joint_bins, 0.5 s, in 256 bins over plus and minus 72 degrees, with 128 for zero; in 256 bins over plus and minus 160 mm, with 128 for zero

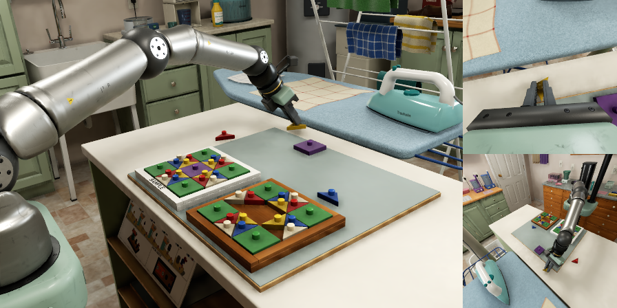R joints -27 72 -17 39 -2 40 33, 839 245 43, 56 -7 -83, -12 -99 0, 12. Torso joints 541. Base. Camera 35 -686 473, 49 78 -40, 83 -56 -7

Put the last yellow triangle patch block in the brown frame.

130 91 134 190 126 99 111 0 128 128 128 128
